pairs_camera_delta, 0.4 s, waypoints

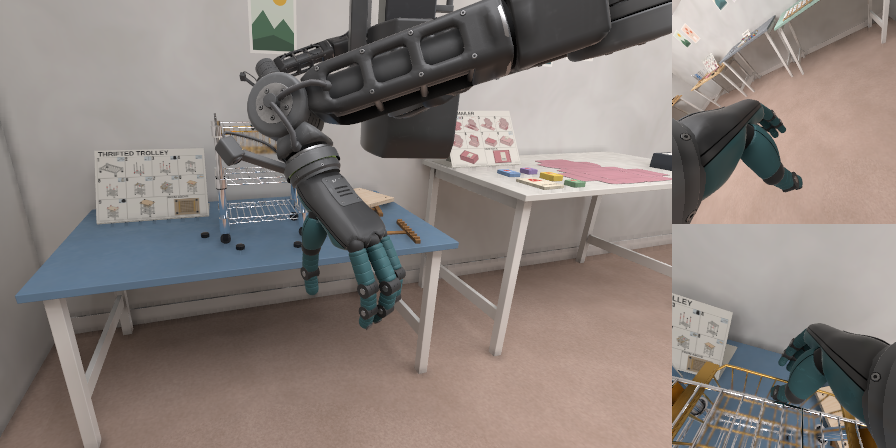R -314 -375 1442, -28 92 28, -14 -33 93, 34, tips 15 21 125, 21 70 126, 4 70 125, -12 71 122. L 3 84 426, -3 94 33, -72 -25 65, 73, tips 15 -3 125, 21 -91 125, 4 -91 125, -13 -91 122. Base. Camera 529, 2 -94 -34

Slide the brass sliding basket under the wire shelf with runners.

R: position x=+0 y=-27 z=-8 rotation rx=+0.1 ry=+0.0 rz=+0.0 grip=+2 thumb thumb_x=+0 thumb_y=-2 thumb_z=+1 index index_x=+0 index_y=+1 index_z=+0 ring ring_x=+0 ring_y=+0 ring_z=+0 | L: position x=+0 y=+0 z=-1 grip=-1 thumb thumb_x=+0 thumb_y=+0 thumb_z=+0 index index_x=+0 index_y=+0 index_z=+0 middle middle_x=+0 middle_y=+0 middle_z=+0 ring ring_x=+0 ring_y=-1 ring_z=+0 | base forward=+0 left=+0 turn_left=+0.0
